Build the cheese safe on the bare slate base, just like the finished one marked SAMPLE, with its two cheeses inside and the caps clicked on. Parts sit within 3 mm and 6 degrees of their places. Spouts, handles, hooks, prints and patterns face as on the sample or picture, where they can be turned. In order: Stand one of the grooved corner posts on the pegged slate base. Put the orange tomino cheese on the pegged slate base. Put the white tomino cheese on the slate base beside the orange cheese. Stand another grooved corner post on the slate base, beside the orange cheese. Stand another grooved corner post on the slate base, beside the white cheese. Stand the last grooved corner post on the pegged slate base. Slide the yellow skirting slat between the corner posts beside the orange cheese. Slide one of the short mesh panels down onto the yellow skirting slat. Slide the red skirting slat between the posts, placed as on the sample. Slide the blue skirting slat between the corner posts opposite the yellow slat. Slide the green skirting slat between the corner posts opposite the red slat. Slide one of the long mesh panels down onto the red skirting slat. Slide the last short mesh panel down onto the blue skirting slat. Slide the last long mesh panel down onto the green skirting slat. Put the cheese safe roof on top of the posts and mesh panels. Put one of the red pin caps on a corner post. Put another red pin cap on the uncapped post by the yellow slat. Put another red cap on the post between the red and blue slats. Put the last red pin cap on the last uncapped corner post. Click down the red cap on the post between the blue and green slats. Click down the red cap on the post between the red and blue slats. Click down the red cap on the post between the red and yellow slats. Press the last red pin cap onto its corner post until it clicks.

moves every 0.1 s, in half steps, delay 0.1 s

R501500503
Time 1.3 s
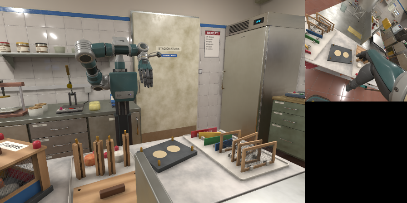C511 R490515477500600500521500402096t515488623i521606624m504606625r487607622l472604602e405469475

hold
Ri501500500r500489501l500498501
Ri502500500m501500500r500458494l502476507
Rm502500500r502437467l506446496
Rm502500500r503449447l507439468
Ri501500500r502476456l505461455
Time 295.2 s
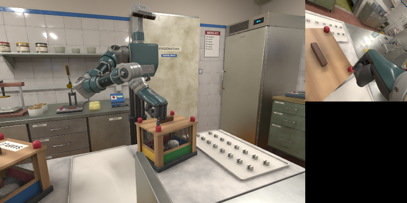C511 R500545399501600500590499456000t521544580i517546624m506543574r490540566l478539560e412514454

R492532502i500503501
R489540503i499505502
R486546503
R484552504
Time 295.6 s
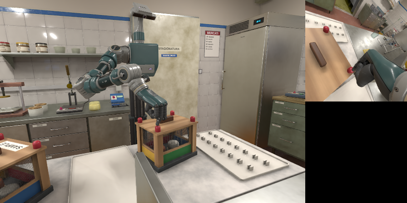C511 R500546398503600499590497456000t521544580i518543623m506543574r490540566l478539560e412515454

hold
hold
R491544504i499507502
R495534504
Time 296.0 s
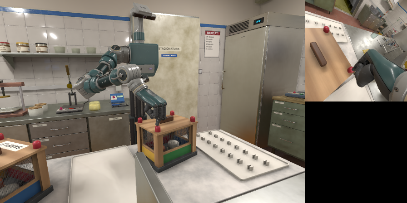C511 R500546398504600499590496456000t521544580i518544623m506543574r490540566l478539560e411515455

R500522504i499507502
R501510505i498510503
R503500507i498511503
R505490508i498508502
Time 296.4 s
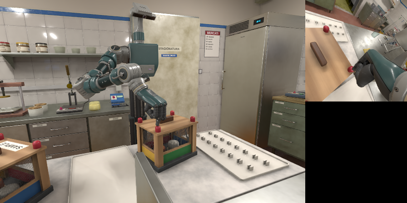C511 R500546398501600500590499456000t521544580i517546624m506543574r490540566l478539560e412515454

R505482508i499508502
R503476507i499502501
R501482505i500499500
Ri500497499
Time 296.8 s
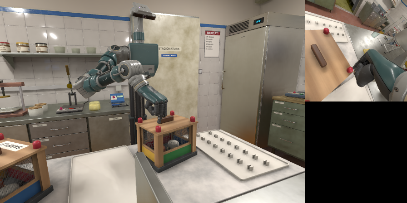C511 R500542399501600500590500456000t521544580i517551626m506543574r490540566l478539560e412514453

hold
hold
R498486503e493490496
R494472506
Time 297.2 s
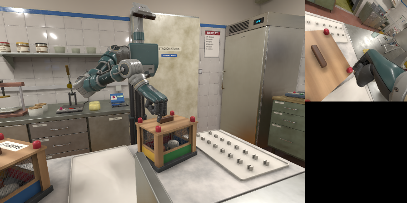C511 R500542399501600500590500456000t521544580i517548625m506543574r490540566l478539560e412513453

R490454508
R487444511
R487442511
R489448510
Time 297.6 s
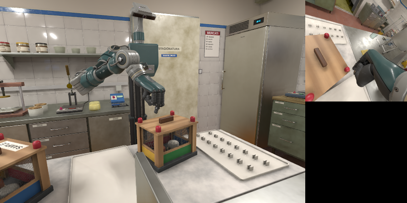C511 R498532400501600500590499456000t521544580i517548625m506543574r490540566l478539560e410509452

R493462508
R497476505
R500488504
hold
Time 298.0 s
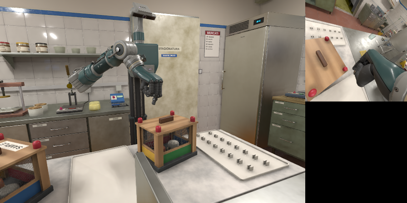C511 R496525401501600500590500456000t521544580i517548625m506543574r490540566l478539560e409506450

R501500503
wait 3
Rt500500502i500503501m500500501
Rt499498518i499517504m500501512r500499505l500500501
Rt497481538i500532504m499509532r499502526l501497514
Rt495458541i503548500m498538547r498529551l499510538
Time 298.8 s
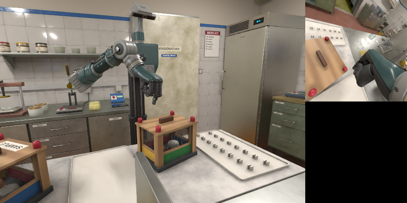C511 R496525401501600500590500456000t521544585i517553626m506543577r490540567l478539560e408506450

Rt495448525m498559538r498557549l495543546
Ri502524496m499553518r499558528l493562529
Rt499481498i502514496m500529502r500535507l497550507
Rt500493498m500510499r500516498l499527494
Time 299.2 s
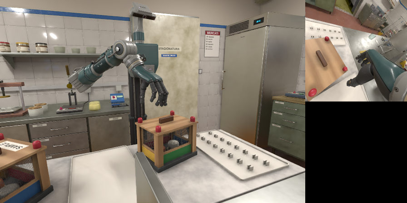C511 R496525401500600500590500456087t515495625i519597627m504596627r488588623l474575609e408506450

Rr500510498l500512495
hold
hold
hold
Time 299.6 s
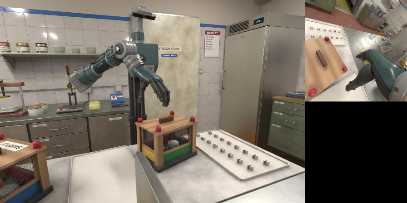C511 R496525401501600500590500456096t515488623i521603625m504606626r488606621l472603603e408506450

hold
hold
hold
hold
